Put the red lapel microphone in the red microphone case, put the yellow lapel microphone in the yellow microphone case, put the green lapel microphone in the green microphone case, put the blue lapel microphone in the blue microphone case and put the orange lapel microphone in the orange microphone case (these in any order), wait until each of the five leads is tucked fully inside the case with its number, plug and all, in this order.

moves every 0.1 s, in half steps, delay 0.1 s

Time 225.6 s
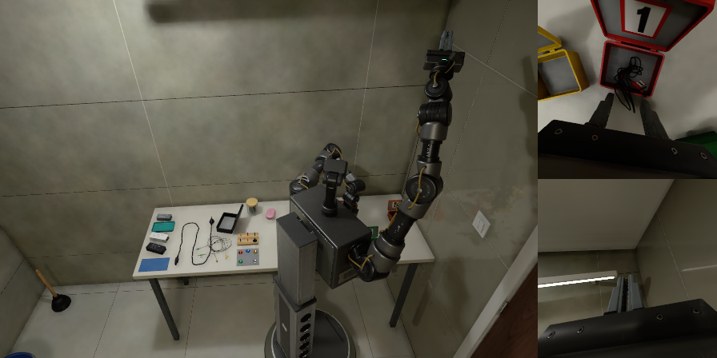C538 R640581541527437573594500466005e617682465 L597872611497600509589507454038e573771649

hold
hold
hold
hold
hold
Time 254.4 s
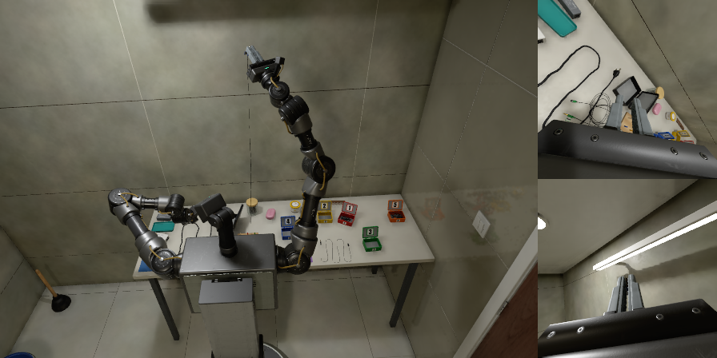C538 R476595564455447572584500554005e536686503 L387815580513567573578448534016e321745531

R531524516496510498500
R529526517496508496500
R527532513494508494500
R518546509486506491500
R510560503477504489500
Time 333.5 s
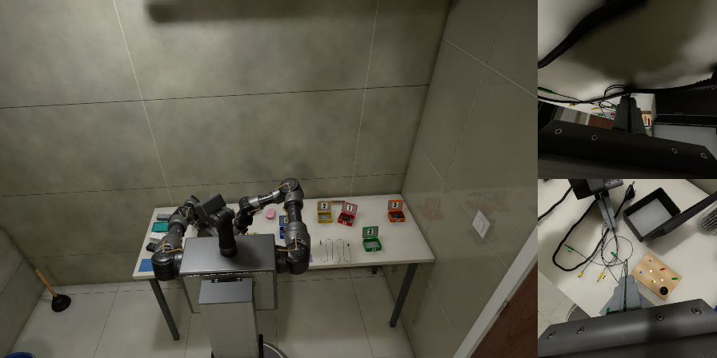C538 R437849575469588535561489579001e513762561 L402876598560573468555491583002e374797554

hold
hold
hold
hold
hold
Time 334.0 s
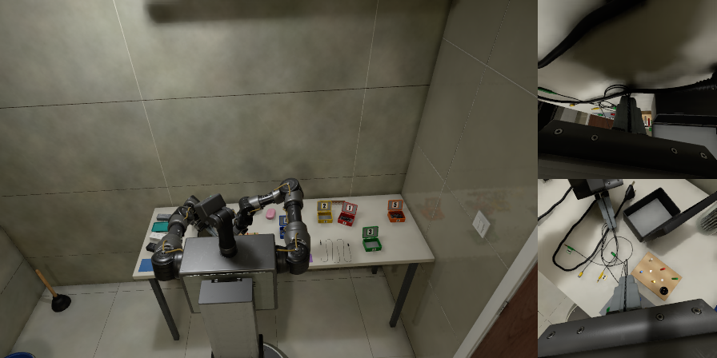C538 R437849575469588535561489579001e513762561 L402876598560573468555491583002e374797554

hold
hold
hold
hold
hold
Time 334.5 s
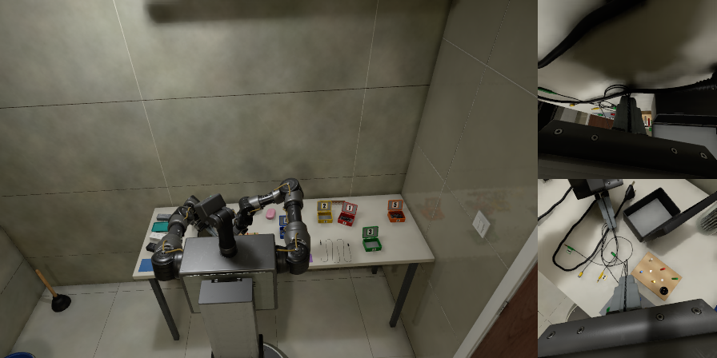C538 R437849575469588535561489579001e513762561 L402876598560573468555491583002e374797554

hold
hold
hold
hold
hold
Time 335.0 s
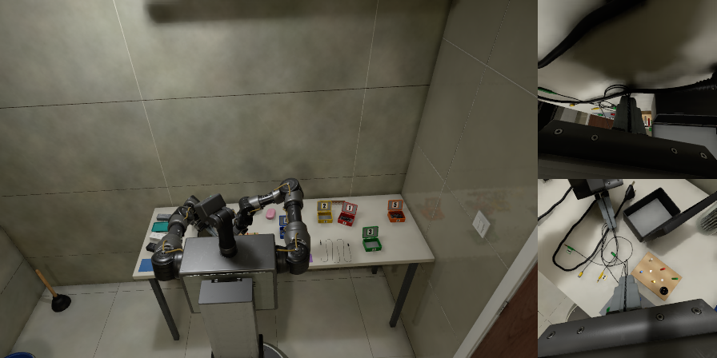C538 R437849575469588535561489579001e513762561 L402876598560573468555491583002e374797554

hold
hold
hold
hold
hold
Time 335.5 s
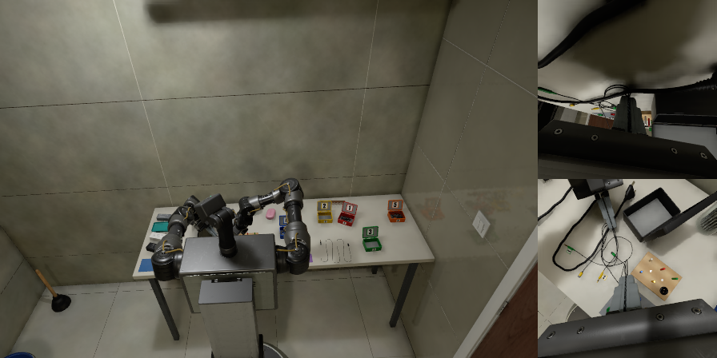C538 R437849575469588535561489579001e513762561 L402876598560573468555491583002e374797554

hold
hold
hold
hold
hold
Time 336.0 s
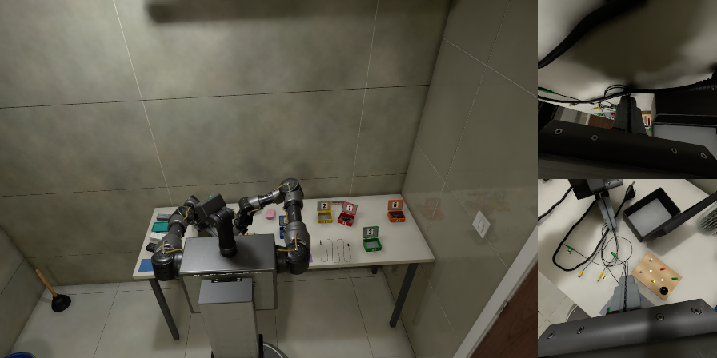C538 R437849575469588535561489579001e513762561 L402876598560573468555491583002e374797554

hold
hold
hold
hold
hold
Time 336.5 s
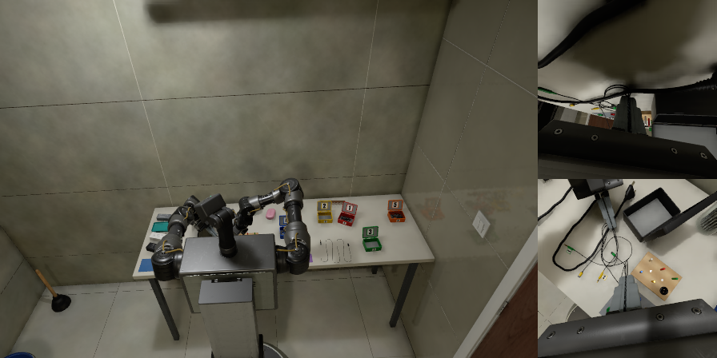C538 R437849575469588535561489579001e513762561 L402876598560573468555491583002e374797554

hold
hold
hold
hold
hold
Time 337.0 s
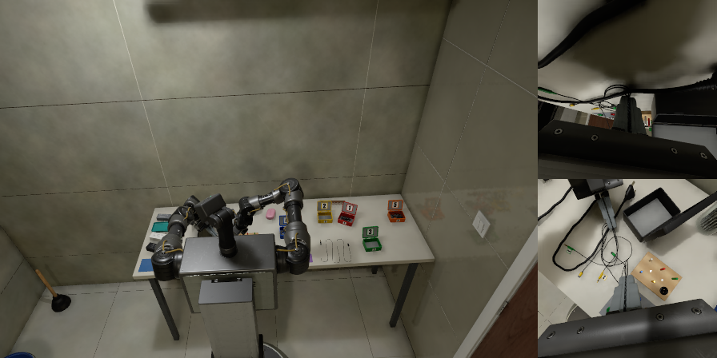C538 R437849575469588535561489579001e513762561 L402876598560573468555491583002e374797554

hold
hold
hold
hold
hold
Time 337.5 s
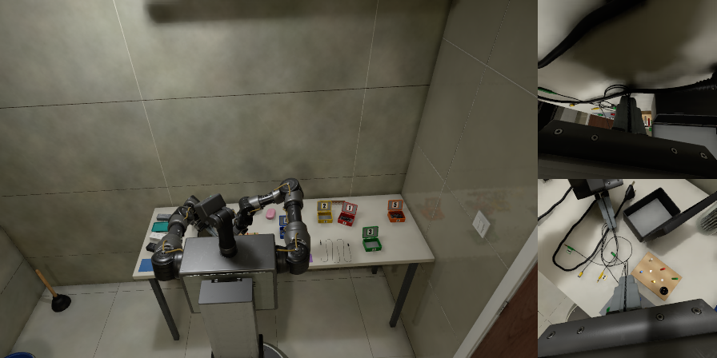C538 R437849575469588535561489579001e513762561 L402876598560573468555491583002e374797554

hold
hold
hold
hold
hold
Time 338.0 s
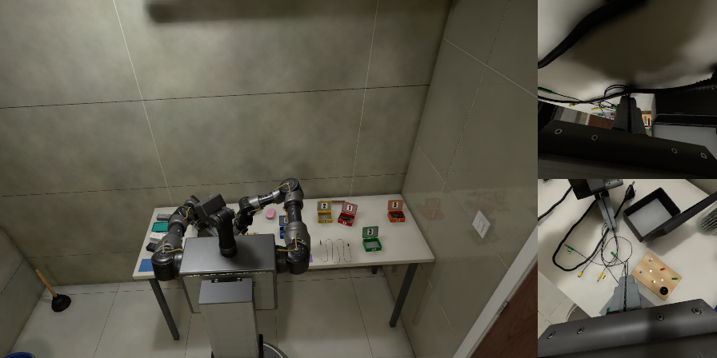C538 R437849575469588535561489579001e513762561 L402876598560573468555491583002e374797554

hold
hold
hold
hold
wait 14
R504480496506502504500
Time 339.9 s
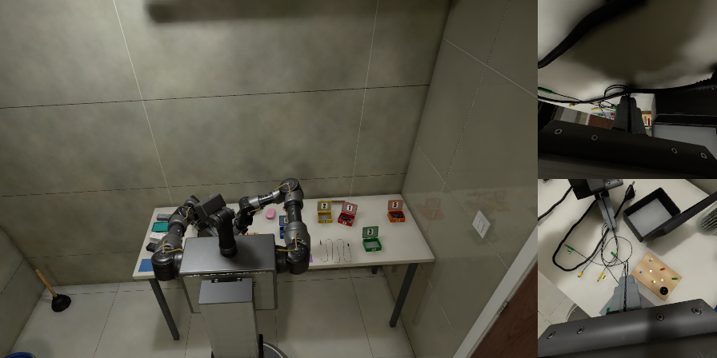C538 R437849575469588535561489579001e513762561 L402876598560573468555491583002e374797554

R508462494510506505500
R510450494512508507500
R510448492512506509500e506458494
R510448492514506509500e508458494
R512448493512506509500
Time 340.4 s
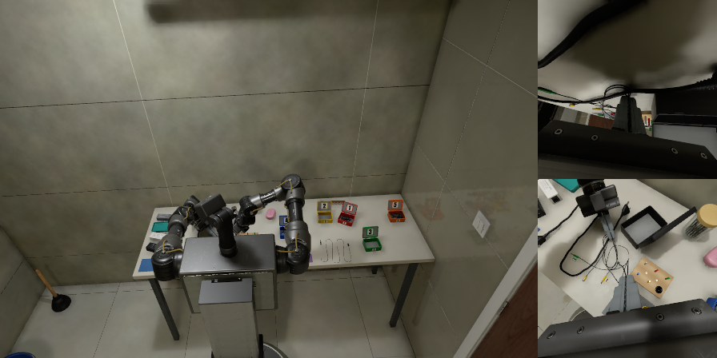C538 R439837573465581547566485574001e515754559 L402876598560573468555491583002e374797554

R512448493512506509500
R512446493512508509500
R512444491512508509500
R514440493512508509500
R516436493513508511500
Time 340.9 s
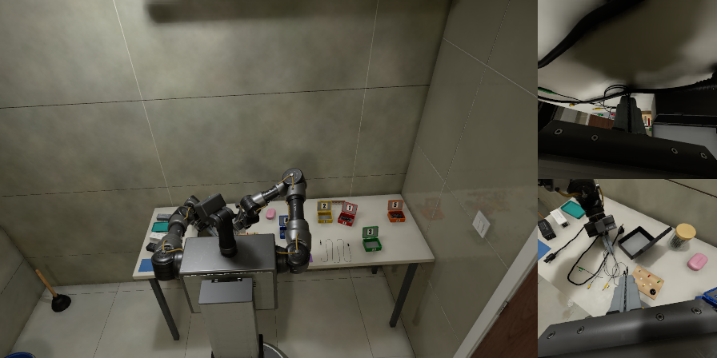C538 R442823571462572558572484568001e516743557 L402876598560573468555491583002e374797554

R518434493513506511500
R520434493511506511500e503438474
R518436493511508511500
R518434493511508511500e496432466
R516436493511506511500e496422458
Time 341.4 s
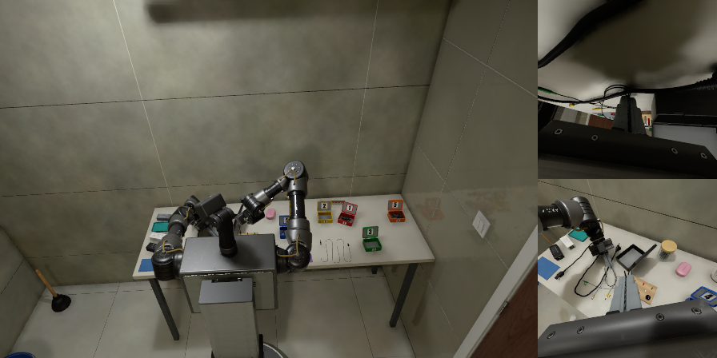C538 R447805569459561567578485561001e517727550 L402876598560573468555491583002e374797554

R518434495513506511500e498422454
R520436493511506511500e500436456
R516446493508506510500e502448462
R510458496506504508500e480412429
R508472498506502504500e470406417
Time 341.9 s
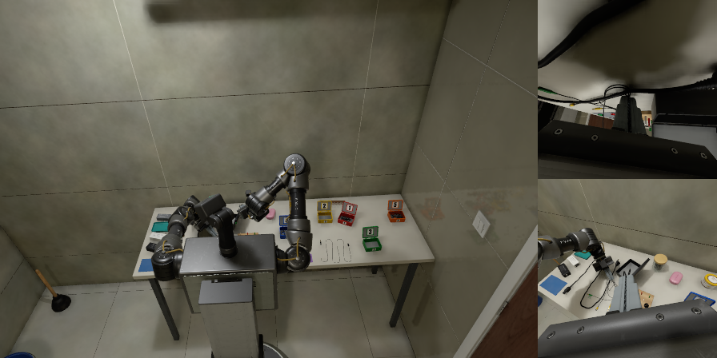C538 R451791568456552574582488557001e516708537 L402876598560573468555491583002e374797554

R504480500504502502500e481442445
Re497486484
hold
R504502504
hold
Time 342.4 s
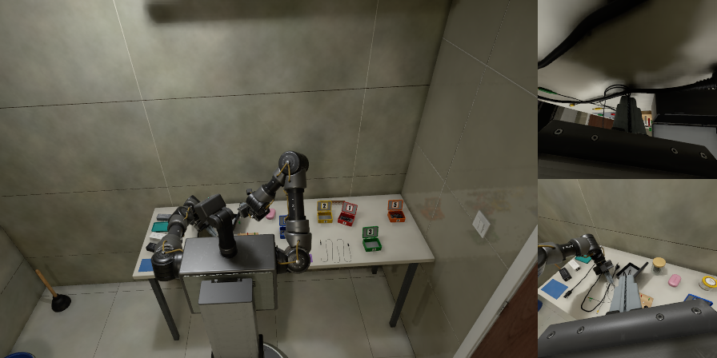C538 R452789568457550575582488556001e514701530 L402876598560573468555491583002e374797554

hold
hold
hold
hold
hold
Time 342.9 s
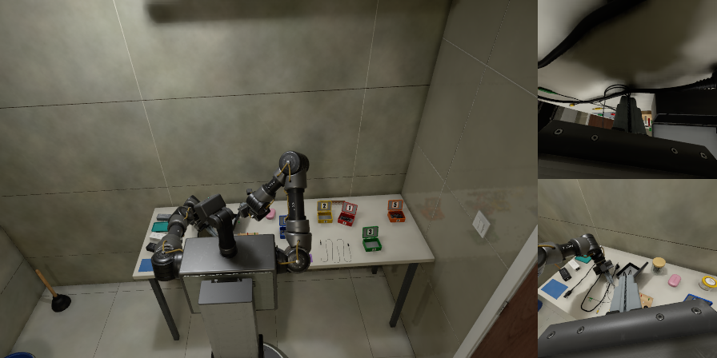C538 R452789568457550575582488556001e514701530 L402876598560573468555491583002e374796554

hold
hold
hold
hold
R500500500
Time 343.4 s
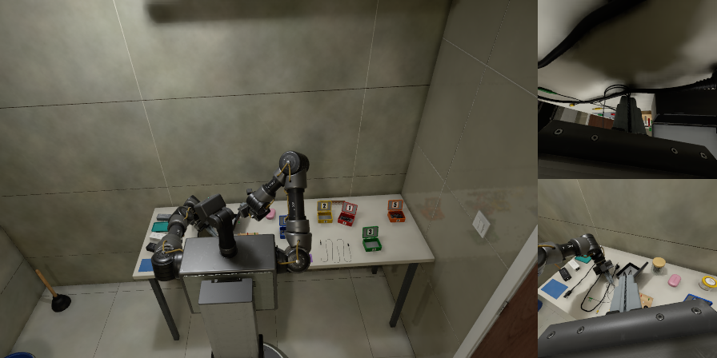C538 R452789568457550575582488556001e514701530 L402876598560573468555491583002e374797554

hold
hold
R502482500502500504500e490470464
R504462500504502506500e485444433
R504448498506504508500e484438417
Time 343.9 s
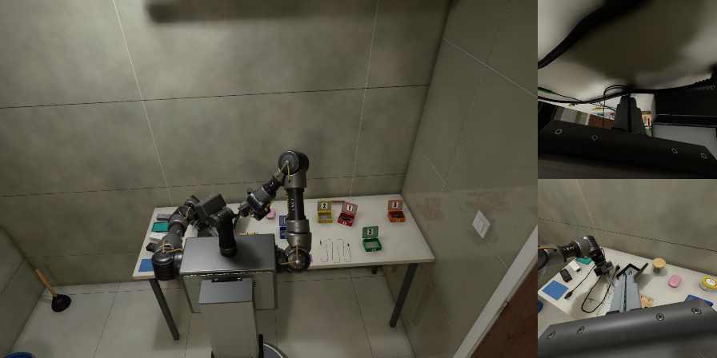C538 R452785569456548576583489555001e512695524 L402876598560573468555491583002e374796554

R504448498506504508500e490450422
R506448500506504510500e501458434
R506448502506504510500e514470451
R508448504506504510500e530482468
R506448502506502508500e541492482
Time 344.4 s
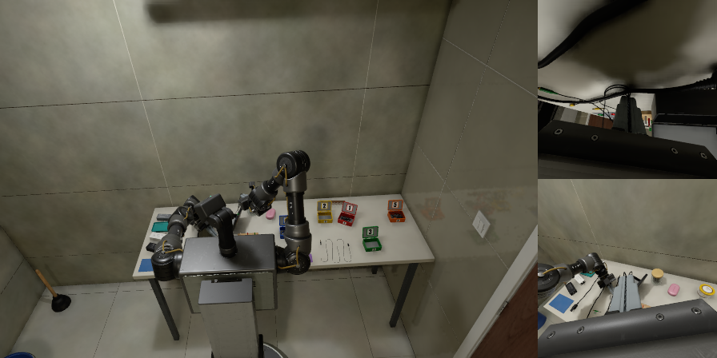C538 R453771568455539580586492551001e513686508 L402876598560573468555491583002e374797554

R506446502506502510500e545496488
R506448502506504510500e544498492
R506452502506504508500e542502496
R504458502504502508500e536504500
R502474502e522502501
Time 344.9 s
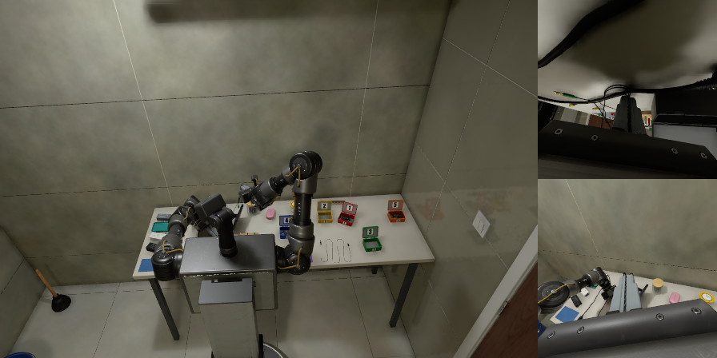C538 R455758569455532583587496549001e525685506 L402876598560573468555491583002e374796554

Re506502502
R500498498502500500500
hold
hold
R500500500
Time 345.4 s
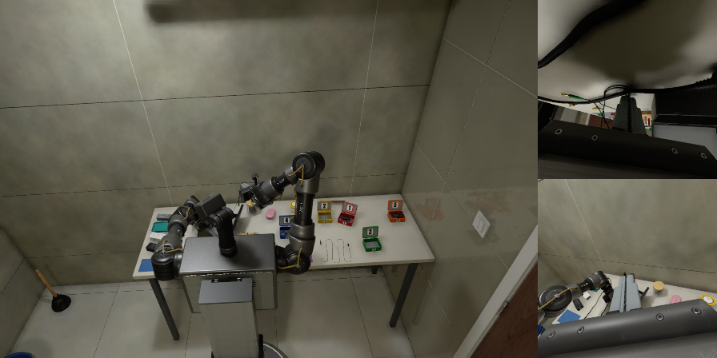C538 R455757569454531584587497549001e526685506 L402876598560573468555491583002e374797554

hold
hold
hold
hold
hold
